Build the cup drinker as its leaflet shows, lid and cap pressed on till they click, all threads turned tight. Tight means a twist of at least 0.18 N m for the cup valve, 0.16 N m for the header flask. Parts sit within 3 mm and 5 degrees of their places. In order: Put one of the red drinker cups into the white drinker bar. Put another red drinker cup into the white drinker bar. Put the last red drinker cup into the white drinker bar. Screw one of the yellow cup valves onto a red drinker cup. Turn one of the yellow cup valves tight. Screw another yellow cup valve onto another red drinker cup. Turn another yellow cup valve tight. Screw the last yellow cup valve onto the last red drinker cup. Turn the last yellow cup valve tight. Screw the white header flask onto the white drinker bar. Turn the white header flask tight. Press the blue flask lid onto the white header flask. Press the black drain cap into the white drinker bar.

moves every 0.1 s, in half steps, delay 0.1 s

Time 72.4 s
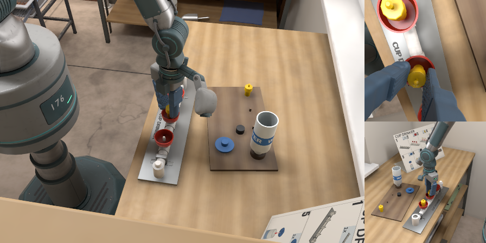C548 R489675419500600500573500431024e440530432

hold
hold
R500498500500500500513
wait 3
R497496499500494500500
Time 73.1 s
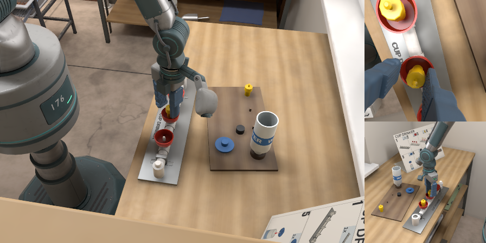C548 R489675419499600500573500431037e440531432

R501496502500464500500
R507498505500430500500
R508498509500406500500
R503498514500392500500
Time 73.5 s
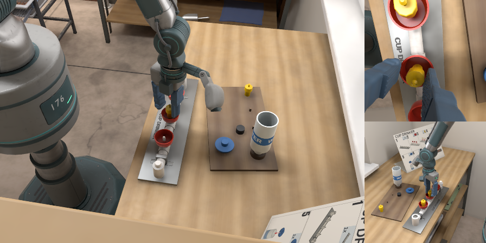C548 R491675419499600500592500461037e441531432

R498498517500386500500
R496498516500384500500
R492496514500384500500
R489496513500384500500
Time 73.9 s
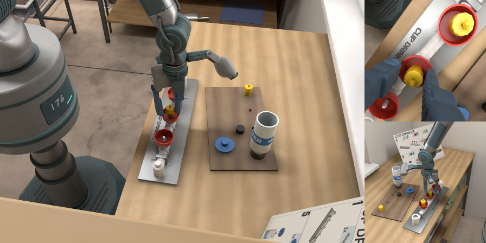C548 R491675422500600499594501534037e441531434

R485498511500386500500
R484500509501386502500
R484498504501386502500
R482496501501384502500
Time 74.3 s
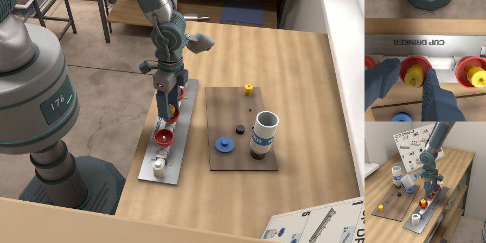C548 R488675424500600499535501593037e440529435

R480496498501384502500
R484498496501386502500
R484498493498386501500
R484498488498384501500
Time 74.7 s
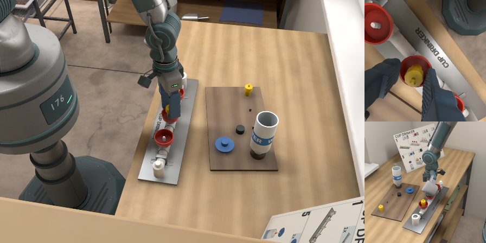C548 R485675424501600500452500588037e438528435

R488498486499384503500
R493498483499386503500
R497498483498386501500
R498498485500384500500
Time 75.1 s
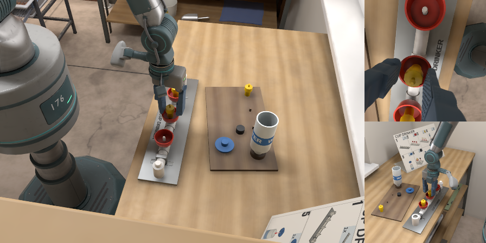C548 R483675422500600500402500520037e438528433

R504498486500384500500
R506498487498388501500
R508498493498400501500
R508498498497418499500
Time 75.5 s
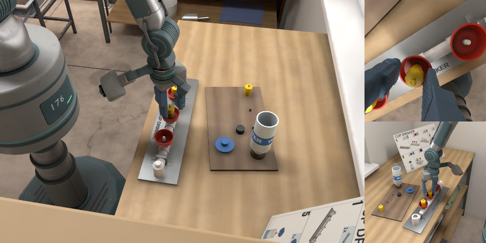C548 R484675418500600501421500439037e438529431

R506496499499454498500
hold
R500498500500500500500
R498498501
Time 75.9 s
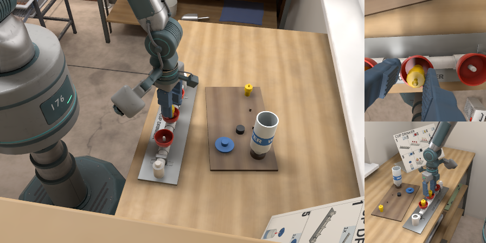C548 R485675418500600500450500414037e438529431

hold
R497498502499500498463
hold
hold
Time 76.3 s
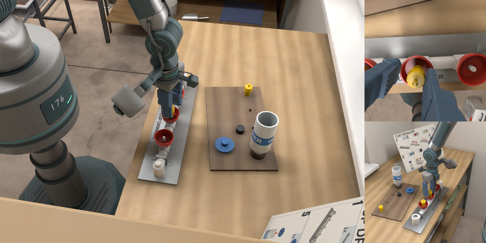C548 R485675418500600500450500414037e438529431

hold
hold
hold
R497498499502506499500
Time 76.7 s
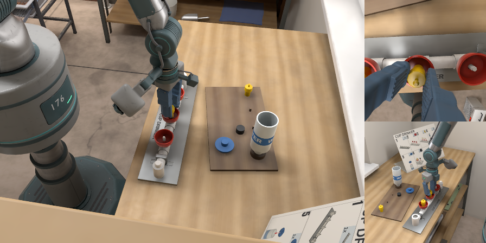C548 R485675418500600499450499414024e438529431

R496498500502536499500
R493498504502570499500
R492498507503596498500
R493498508503610498500
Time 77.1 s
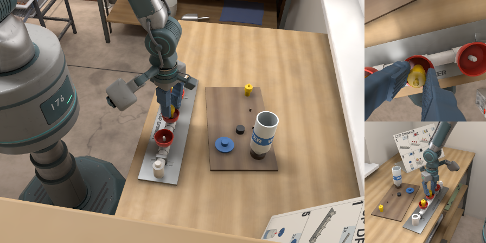C548 R485675419499600499429499430023e438529432

R494498510502614496500
R497498511502616496500
R500498512502616496500
R501498511502616496500
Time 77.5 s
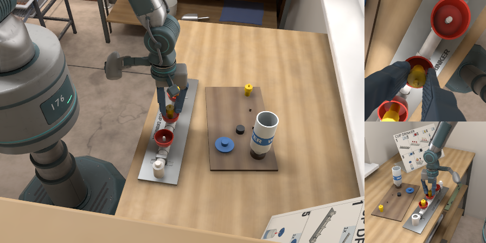C548 R484675421499600499401499517023e438529433

R503498510501614495500
R505498509501614495500
R508498507500616496500
R509498504500616496500
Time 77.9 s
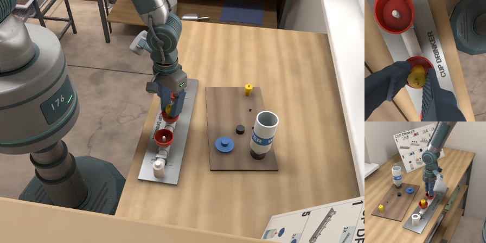C548 R485675423499600500440499580023e439529434

R510498501500616496500
R509498500498616497500
R510498497498614497500
R509498495498614497500
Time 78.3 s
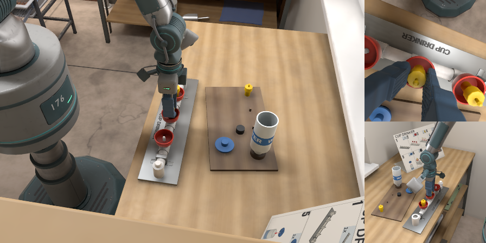C548 R488675424499600500522500597023e440530434

R508498493497616499500
R504498491497616499500
R503498489497614499500
R500498488497614499500
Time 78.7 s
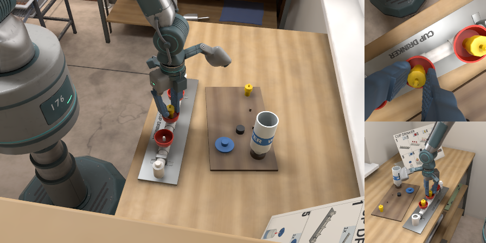C548 R490676422500600500593500536023e441531433

R499498489497616499500
R496498489498614501500
R495498491500600500500
R494498494500580500500
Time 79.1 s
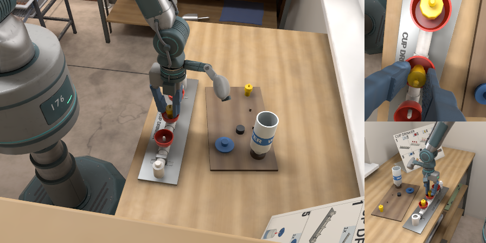C548 R490676419500600500593500463023e440531432

R495498496498546501500
R497498499498516501500
hold
R500498500500500500500
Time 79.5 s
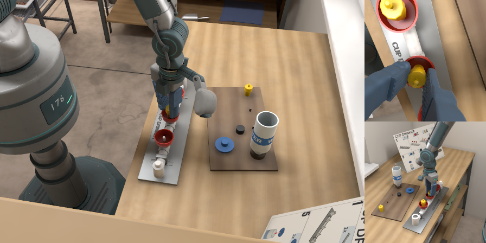C548 R489676419500600500572500431023e440531432

hold
hold
R500498500500500500513
hold
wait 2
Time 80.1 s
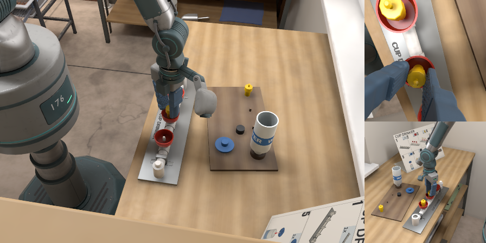C548 R489676419500600500572500431037e440531432

R498496501500494500500
R501496502500464500500
R507496505500430500500
R508498509500404500500
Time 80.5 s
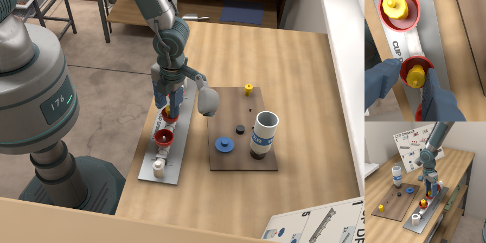C548 R490676419499600500584500445036e441531432

R503498514500390500500
R498498517500386500500
R496498516500386500500
R492498514500386500500
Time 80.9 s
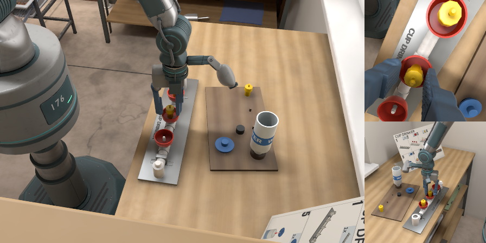C548 R491676422500600499597501523036e441531434

R489496513500384500500
R485496511501384502500
R484498509501386502500
R484498504501386502500
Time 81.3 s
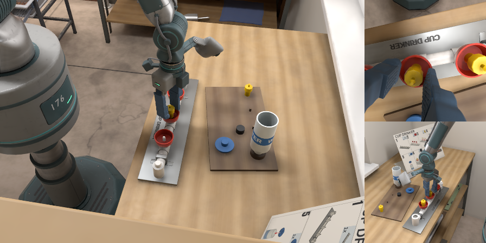C548 R489675424500600499545501589036e440530435

R482498501501384502500
R480498498501384502500
R483498494500386500500
R484498493500386500500
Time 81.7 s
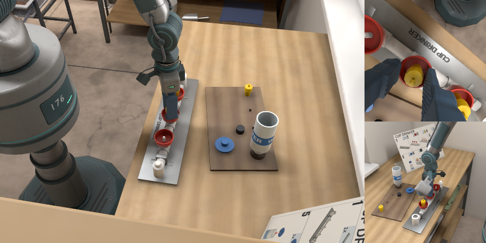C548 R486676425500600500471500596036e439529435

R485498490498384501500
R489498485498384501500
R493498483499386503500
R496498484499386503500
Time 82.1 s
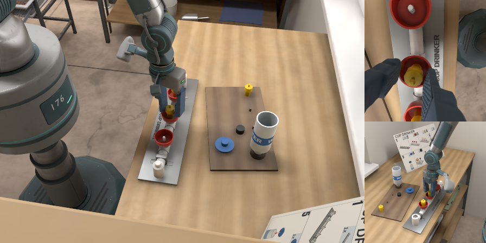C548 R483676422501600500408501540036e438528433

R498498485498384501500
R503498485498384501500
R506498487498388501500
R509498492498400501500
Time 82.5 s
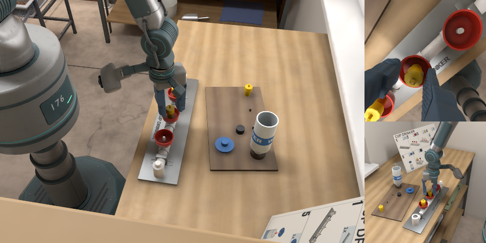C548 R484676419500600500415500447036e438529431

R508496498499420498500
R504496500499454498500
hold
R498498501500498500500
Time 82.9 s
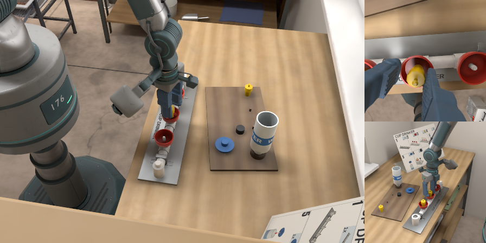C548 R485676418500600500449500414036e439529431

R498498501
hold
R498498501500502500463
hold
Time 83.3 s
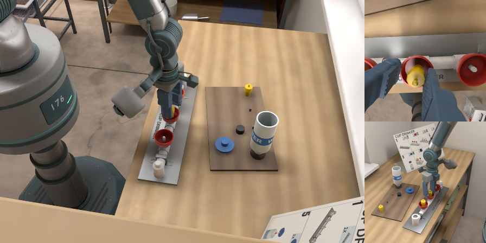C548 R485676418500600500450500413036e439529431

hold
hold
hold
hold
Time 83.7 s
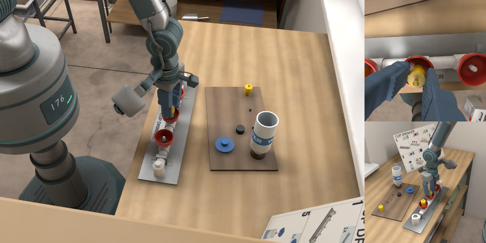C548 R485676418499600500450499414024e439529431

R497498499501506497500
R494498501501536497500
R491498505502570499500
R491498508502596499500
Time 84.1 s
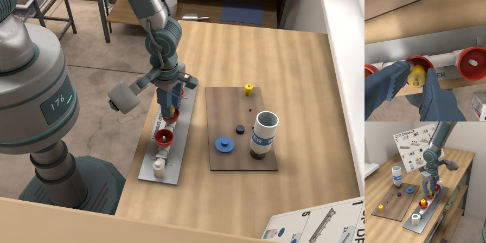C548 R485676419499600499429499430024e439529432

R492498509502608499500
R495498512502614496500
R496498514502616496500
R500498512502616496500
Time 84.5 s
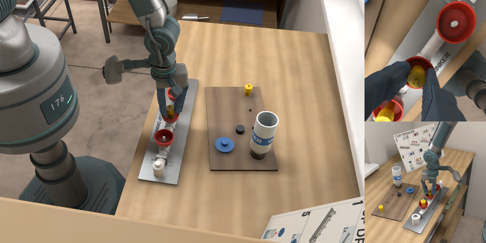C548 R484676421499600499400499506024e439529433

R502498512502616496500
R504498511501616495500
R506498510501616495500
R508498507501614495500
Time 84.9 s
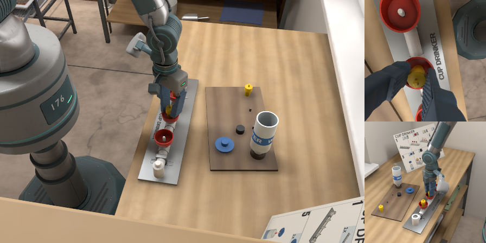C548 R485676423498600499432499574024e439529434

R510498506500614496500
R511498503500616496500
R512498500498616497500
R510498497498616497500
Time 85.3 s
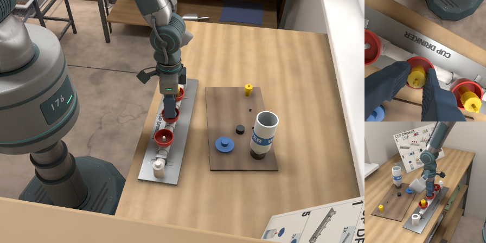C548 R488676424499600501523500597024e440530434

R509498495498616497500
R507498492496614498500
R506498490497614499500
R503498489497616499500
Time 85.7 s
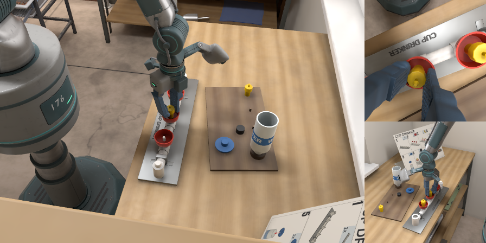C548 R490676422500600501589500545024e441531433

R500498488497614499500
R499498489497600499500
R498498492498582501500
R498498497498550501500
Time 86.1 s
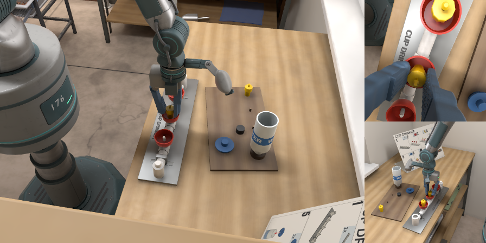C548 R490676420500600500598500481024e441531432

R498498501
hold
hold
R499498503501502502516
hold
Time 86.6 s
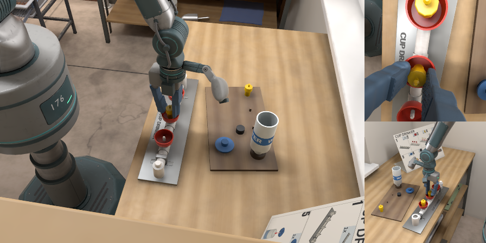C548 R490676419500600499594499467023e441531432

hold
hold
hold
hold
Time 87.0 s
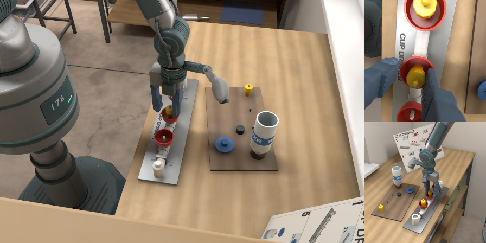C548 R490676420500600500594500466040e441531432

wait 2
R502478499
R503456498
R504440500500498500500
R507440505500492500500
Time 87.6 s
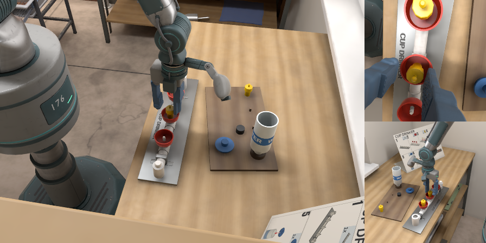C548 R491672420500600500594500466040e438529433

R527458519500472500500
R548482535500450500500
R575498554498426501500
R592504568500406500500
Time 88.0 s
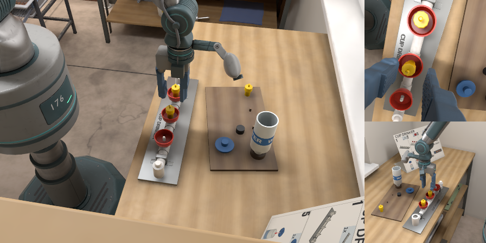C548 R498663425500600499600500493040e439528438

R601508576500396500500
R602510578500394500500
R604512577502394499500
R604514577502394499500
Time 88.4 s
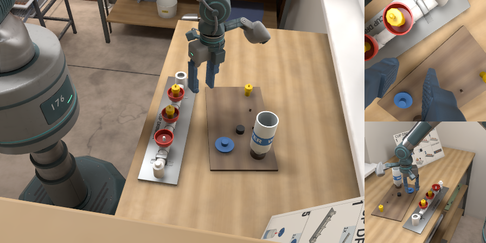C548 R521665441499600498576502565040e451540447

R603518575502396499500
R598524571502400499500
R582532559503414498500
R563538547503434498500
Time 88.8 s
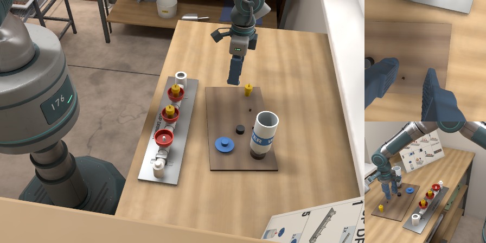C548 R543670456499600498511502599040e462559454

R539540528502458499500
R519536512501480497500
R505520504501492497500
hold
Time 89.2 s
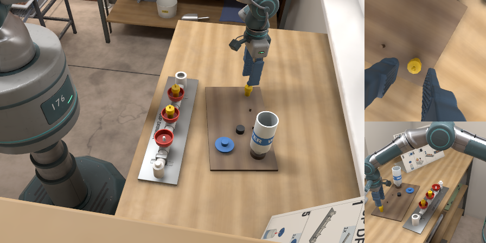C548 R550679462500600499483501599040e466569457

hold
hold
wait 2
R496496498
R495496496
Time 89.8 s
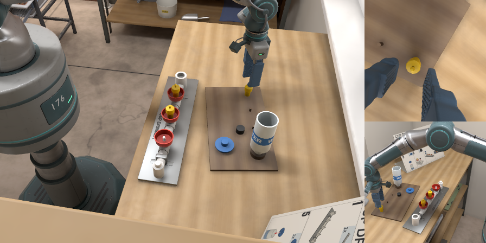C548 R550679462500600499483501598040e466569457

hold
hold
hold
R498508497
R499522494
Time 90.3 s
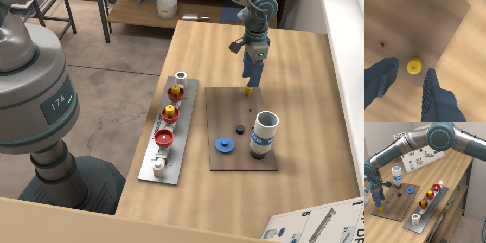C548 R550679461500600499483501598040e466569456

R499532494
R497534495502502499500
R497528495
R498520492500500500500
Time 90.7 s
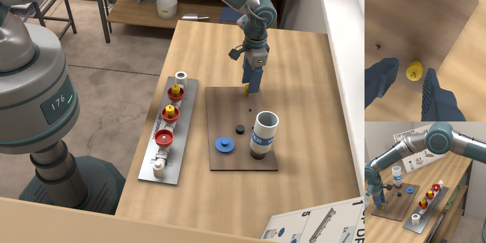C548 R550686460500600500483500599040e468574456

R499510494
hold
hold
hold
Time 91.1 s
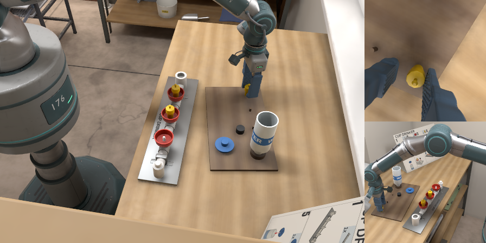C548 R551688460500600500483500599040e468575455

R497496499500500500460
hold
hold
hold
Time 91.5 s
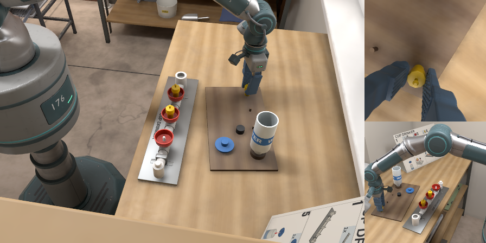C548 R551688460500600500483500599024e468575455

hold
hold
R497486499
R497466499
R493442495502496499500
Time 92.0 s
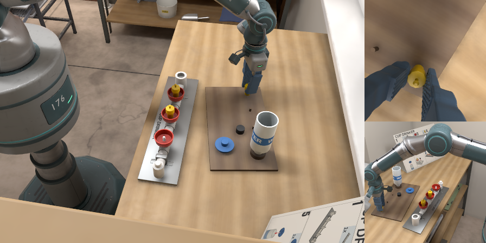C548 R551686460500600500483500599024e468573455

R484428488500488500500
R467426470500472500500
R443436449500450500500
R423452429501432502500
